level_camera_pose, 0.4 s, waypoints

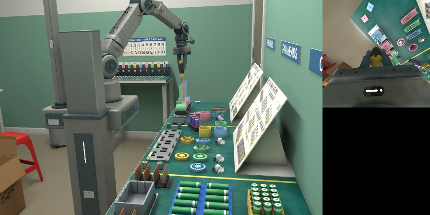R 118 223 1878, 1 100 0, 67 0 -74, 31. Base. Camera 1285, -1 24 97, 100 4 0
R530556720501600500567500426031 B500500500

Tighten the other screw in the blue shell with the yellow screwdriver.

R529556720500600501600500507000
